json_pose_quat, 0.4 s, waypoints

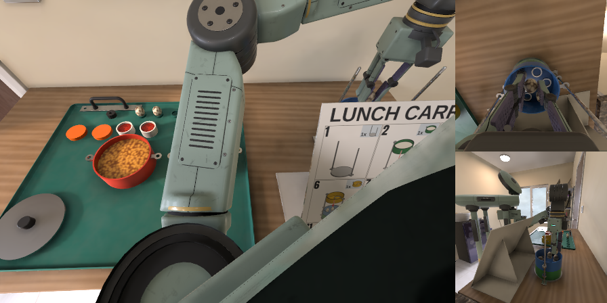R 349 -530 138, 0 1 -100, -69 -72 0, 23. Base. Head -33 55. Camera 216 -39 436, 48 -31 -82, -54 -84 0
{"arm": {"position": [0.349, -0.530, 0.138], "rotation": [0.003, -0.927, 0.374, 0.001], "gripper": 0.023}, "base": [0.000, 0.000, 0.000], "head": [-0.576, 0.958]}

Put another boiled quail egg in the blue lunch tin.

{"arm": {"position": [0.341, -0.540, 0.133], "rotation": [-0.001, -0.926, 0.377, 0.002], "gripper": 0.022}}
